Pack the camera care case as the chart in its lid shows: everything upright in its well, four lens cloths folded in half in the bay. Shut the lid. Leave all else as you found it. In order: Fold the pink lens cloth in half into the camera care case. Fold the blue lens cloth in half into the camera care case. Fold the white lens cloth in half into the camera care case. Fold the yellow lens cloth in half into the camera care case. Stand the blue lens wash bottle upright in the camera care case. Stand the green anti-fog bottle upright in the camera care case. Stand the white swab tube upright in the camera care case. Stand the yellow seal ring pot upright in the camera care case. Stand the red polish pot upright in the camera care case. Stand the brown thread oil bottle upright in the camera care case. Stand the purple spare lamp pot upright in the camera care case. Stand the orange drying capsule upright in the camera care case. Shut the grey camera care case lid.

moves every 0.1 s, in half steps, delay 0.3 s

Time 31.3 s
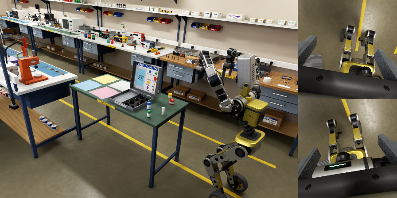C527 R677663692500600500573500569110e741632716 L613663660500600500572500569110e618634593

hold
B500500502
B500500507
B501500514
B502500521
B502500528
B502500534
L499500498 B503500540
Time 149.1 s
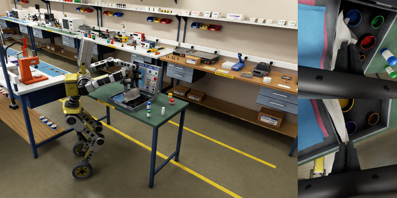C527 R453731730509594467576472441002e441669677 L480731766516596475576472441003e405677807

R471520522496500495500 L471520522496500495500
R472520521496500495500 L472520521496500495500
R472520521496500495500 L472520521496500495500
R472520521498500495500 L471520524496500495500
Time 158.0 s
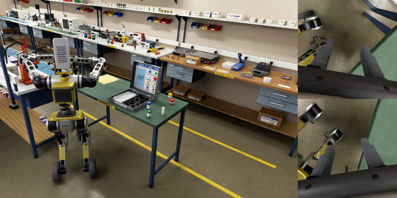C527 R314719770500600500527500596051e385671776 L270718783500600500527500596052e219659731

B529500500
B542500500
B551500500
B558500500
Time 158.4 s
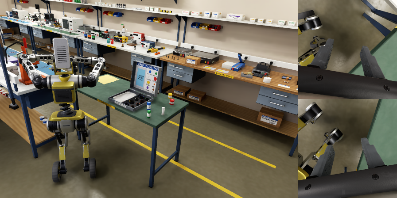C527 R313718772500600501525499597051e384671779 L268718784500600500525500597052e218659732

B561500501
B561500501
B557500501
B551500500
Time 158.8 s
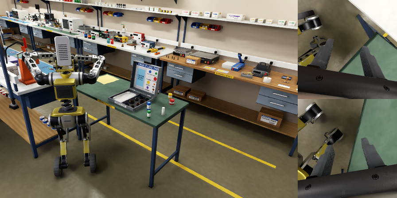C527 R309718793500600500525500597051e380671800 L264718805500600500525500597052e214659753

B542500500
B530500500
B516500500
B505500497
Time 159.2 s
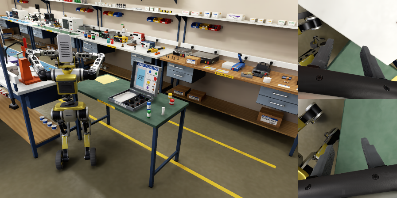C527 R303719818500600500525500597051e375671825 L259719830500600500525500597052e209659777

B502500485
B506500468
B511500453
B514499442
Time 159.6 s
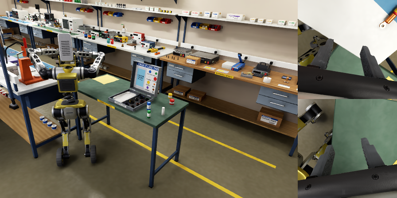C527 R302719826500600500525500597051e373671833 L257719838500600500525500597052e207659786

R502500499500502500500 L503500501500502500500 B515499435
B514499434
B513499440
B511500450
